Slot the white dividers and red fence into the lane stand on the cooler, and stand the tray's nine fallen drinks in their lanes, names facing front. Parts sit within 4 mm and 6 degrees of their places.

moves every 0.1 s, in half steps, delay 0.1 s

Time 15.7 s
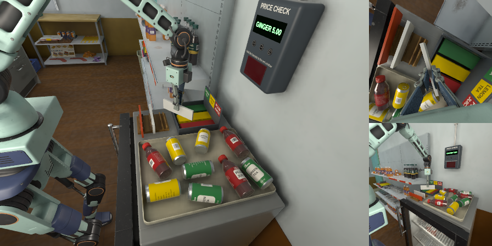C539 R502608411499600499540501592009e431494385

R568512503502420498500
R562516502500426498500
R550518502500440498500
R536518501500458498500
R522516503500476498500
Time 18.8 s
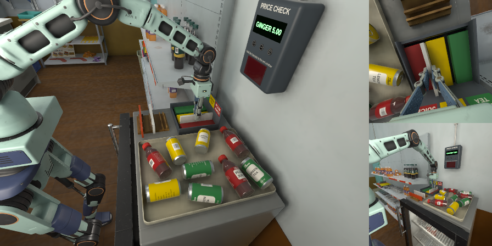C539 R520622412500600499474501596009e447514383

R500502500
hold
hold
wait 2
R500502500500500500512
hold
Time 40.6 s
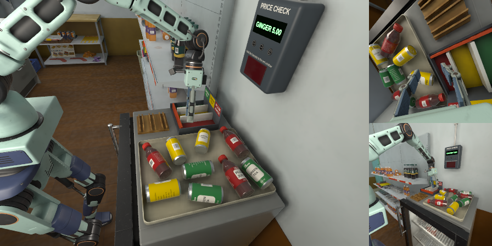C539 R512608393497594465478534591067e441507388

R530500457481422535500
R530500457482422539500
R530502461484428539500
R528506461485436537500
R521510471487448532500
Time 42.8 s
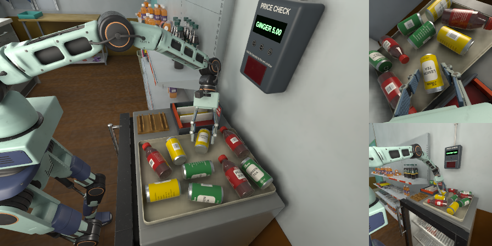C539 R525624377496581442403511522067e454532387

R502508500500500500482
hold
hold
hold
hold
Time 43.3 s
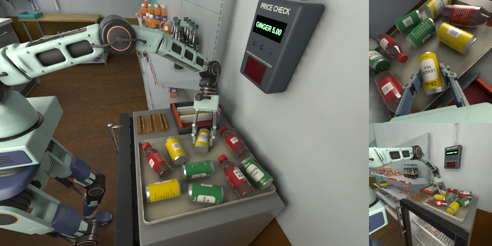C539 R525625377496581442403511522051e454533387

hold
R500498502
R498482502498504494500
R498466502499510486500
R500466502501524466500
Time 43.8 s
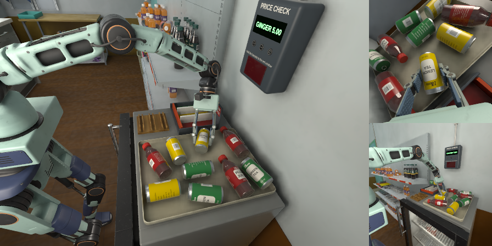C539 R525623377497581441404514524050e452529388

R502476500502540448500
R504480502504550436500
R506482502507554428500
R504484502513558424500
R504488502517556425500
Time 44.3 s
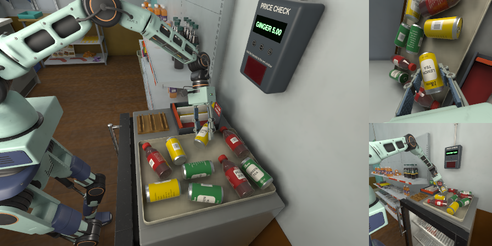C539 R526617377519579442443557559050e441514395

R506488500521556423500
R506490502525554423500
R506490502531552425500
R506492502533550425500
R506496500535548427500
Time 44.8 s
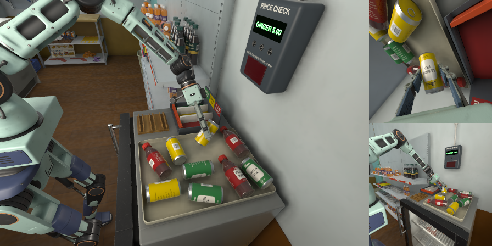C539 R528614377545570444525550583050e426512411

R504498502534540435500
R504498502530530447500
R504500502524522461500
R502504500515514477500
R500508498506508488500
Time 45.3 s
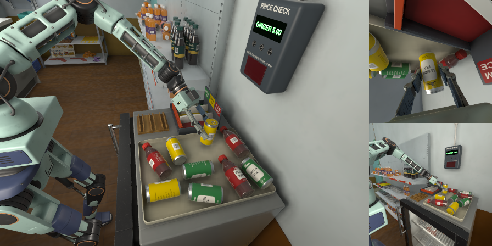C539 R529614378561558446564504577050e416522425

R500508500
R500506502500500498500
hold
hold
hold
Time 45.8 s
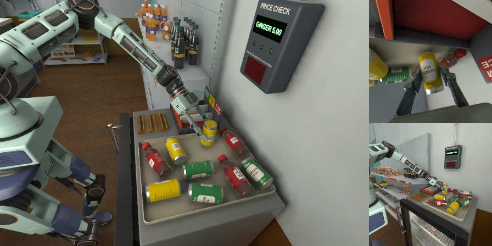C539 R529615378562557446566500575050e415525427

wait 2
R500506500500500498500
R502514498
R502514500
R500508500
R498504500
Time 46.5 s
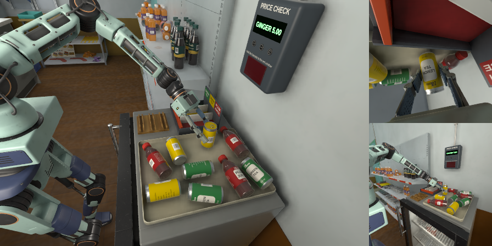C539 R530618377562556446566500575050e415528427

R500504500500500498518
hold
R500500502500500500500
hold
R500498498500500502500
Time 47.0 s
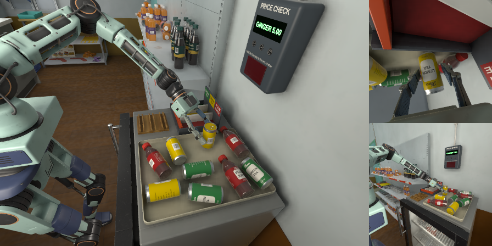C539 R529618378563556446566499575068e415528428

R500490498506500508500
R500478500513500517500
R500468498523498529500
R500464498531496537500
R502464496533494539500
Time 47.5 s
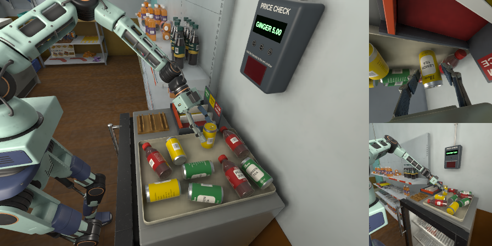C539 R529614377553572454565501576068e425506408

R502468498533494539500
R502480500527496533500
R502490502521496525500
R500498502513496515500
R500498500508498508500
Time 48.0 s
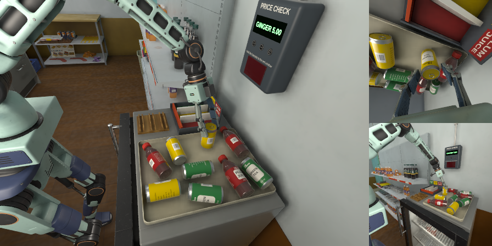C539 R529608377530592475562501579068e435497382

R500500500504500506500
hold
R500502500502500502500
hold
hold
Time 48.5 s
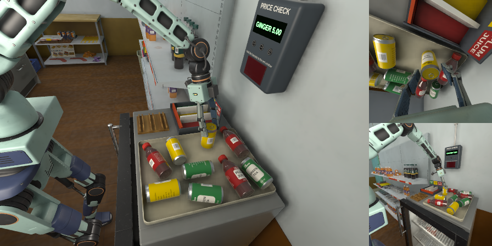C539 R529608377526594478561501579068e437497380

hold
hold
R500500500500500500481
hold
hold
hold
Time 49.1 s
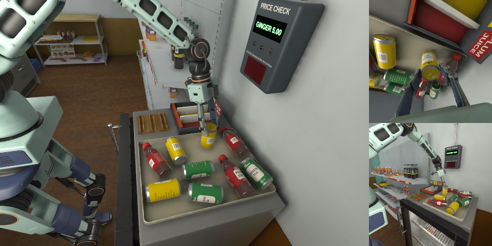C539 R529608377526594478561501579052e437497380

hold
hold
R500488502
R500466508500496500500
R499446524500486500500
R498436548502474502500
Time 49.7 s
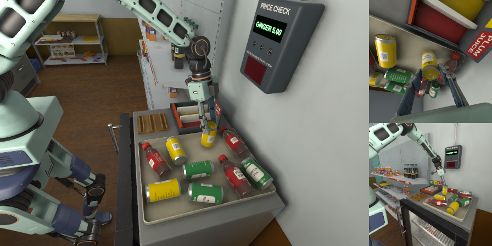C539 R529604378526594479559501581050e434495379

R497436572502462504500
R499438584502454502500
R499442590502452502500
R498446592502450500500
R498454594502450498500
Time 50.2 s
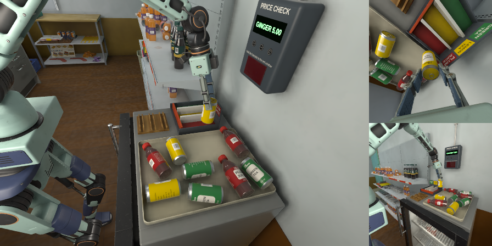C539 R529587400530595492523501597050e430490377

R497458590500450498500
R499468582500454496500
R499482566500464496500
R498506546500476496500
R499536524502488498500
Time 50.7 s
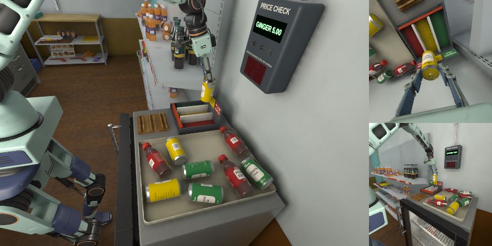C539 R529579422533594505482501598050e431491379

R500554510502494500500
R500556500
R500542500
R498528498
R500514500
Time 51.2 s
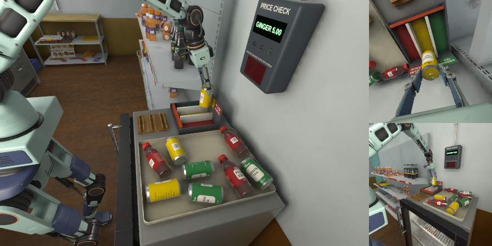C539 R528592424533594507478501598050e434494380

R500508500
hold
hold
hold
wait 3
R506510500
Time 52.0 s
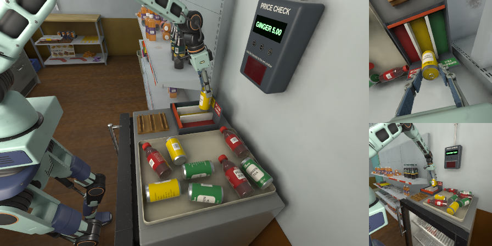C539 R529594424533594507478501598050e434495380

R512520502
R510530502
R502530500
R498530500
R500528500
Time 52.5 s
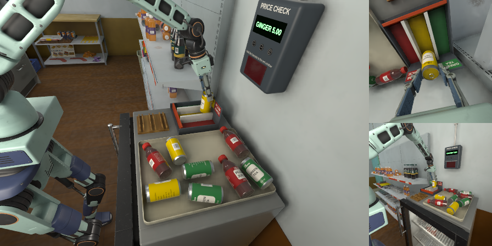C539 R530601424533594506478501598050e437499382

R500520500
R500512500
R498506500
R500504498
hold
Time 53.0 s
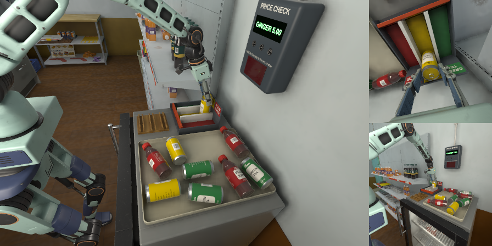C539 R530605424533594507478501598050e438500382

hold
R498502500
hold
R500502500498500500507
hold
R500502500
hold
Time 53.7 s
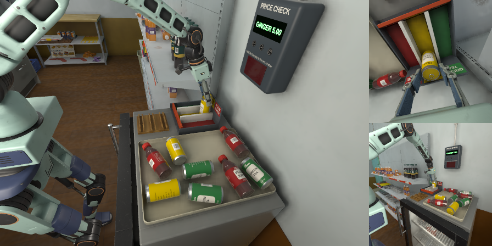C539 R530606424533594506478502598057e438500383

R500496500
R500474500
R498448498
R490436488498506500500
R481440471494514500500
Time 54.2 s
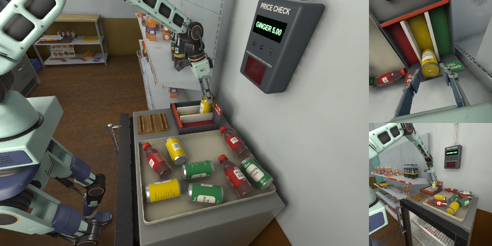C539 R530598423533594506479502598057e434496381

R466458449490526498500
R453474428486536493510
R445488414484540491500
R441498410482542489500
R441508410482542487500e449476516
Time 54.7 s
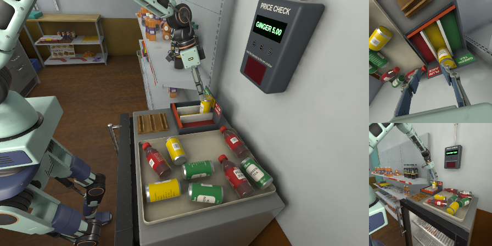C539 R518589405537592485509512599067e419485384

R441514410483542485500
R441518410483542483500
R441520412483540481500
R441526410483540479500
R443528410485538477500
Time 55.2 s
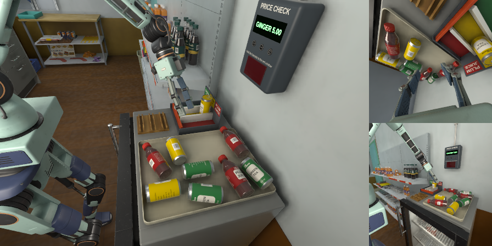C539 R502593380540581457548521585067e408482391

R443534412485534473500
R443536416485532473500
R447538422485530473500
R453540428487526475500
R464536447491518482500
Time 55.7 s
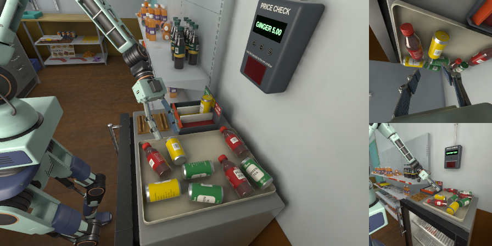C539 R487603357542563435576515563067e402492409

R475532463494512488500
R487526479496508494500
R494518492
R496512498500500500500
R498508500
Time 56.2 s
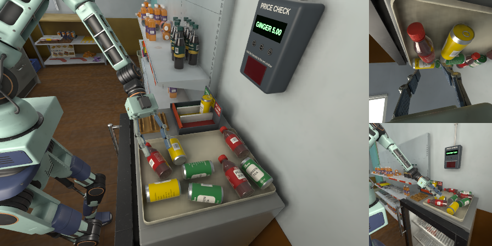C539 R482609350542557429582511557067e402501418

hold
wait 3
R500500500
hold
hold
R498522498
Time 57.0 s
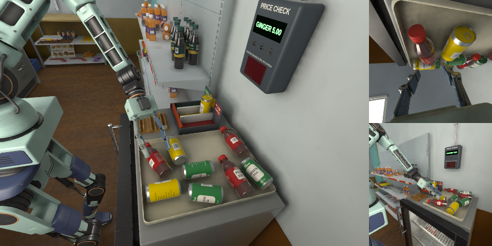C539 R482610350542557429582511557067e402501418

R498542496
R498548496
R496546498
R496536498
R498524498
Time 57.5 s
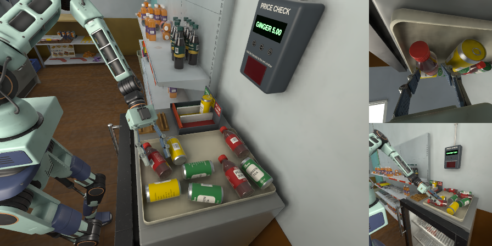C539 R481621349542556429582511557067e405513425

R498514500
R498508500502498500482
hold
R500500500500500500500
hold
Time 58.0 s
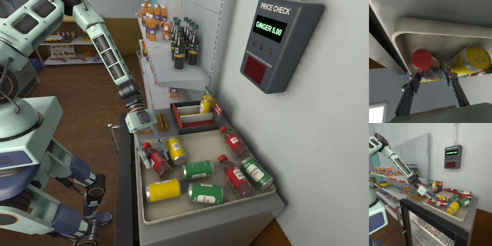C539 R481623349542557429581511557052e405515427

R502496500
R502474502
R506448504498498502500e497440464
R514428511495492516500e507408430
R523418517491484532500
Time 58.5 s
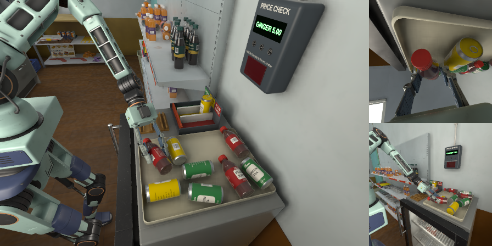C539 R482614350541558430579516559052e405503418

R533428523486476548500
R537446525484468559500
R541462530485462567500
R541474530487458570500
R541486530489454572500
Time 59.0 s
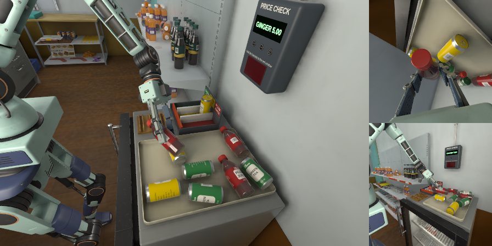C539 R492600358526569432536558573052e415488395

R539494530491452570500
R539500530495452570500
R539504530497450570500
R539510528501448566500
R539514530503448566500
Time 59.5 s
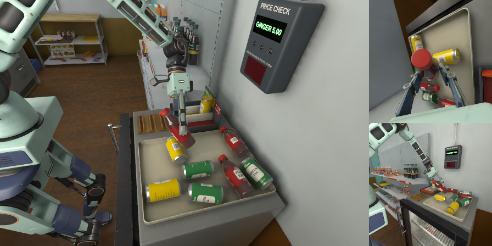C539 R503601366506578438459559570052e431495386

R539516528505446566500
R539520528510446564500
R535522525512450558500
R531526523512456550500
R523524517511464538500
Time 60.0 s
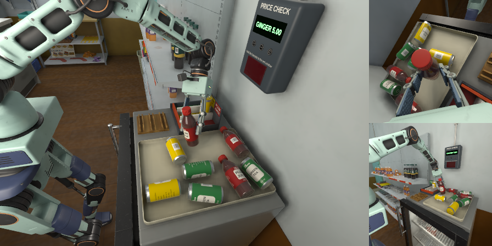C539 R513607373487581443410513541052e448514382

R516520511507476524500
R508516506504486512500
R506514504502494504500
R504508502
R500504500
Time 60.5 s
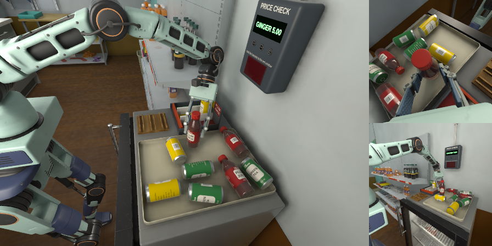C539 R515611375483581445404500530052e452522382

R498502500
hold
hold
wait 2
R500506500500500502500
R500514500500500504500
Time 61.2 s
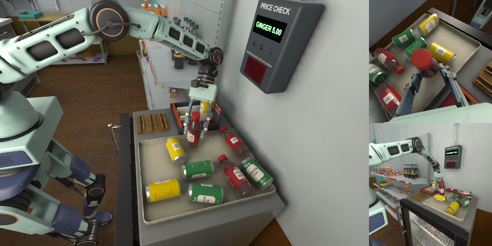C539 R515612375483582445404500529052e452523382

R500516500
R500510500
R500504500
R500504500500500500516
hold
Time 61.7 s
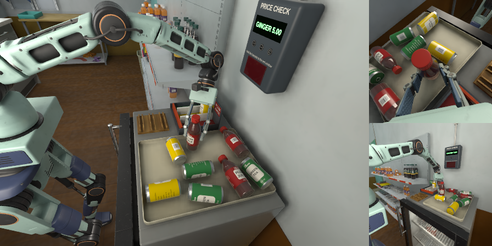C539 R515615375482581445404499529052e453525382

hold
hold
hold
hold
hold
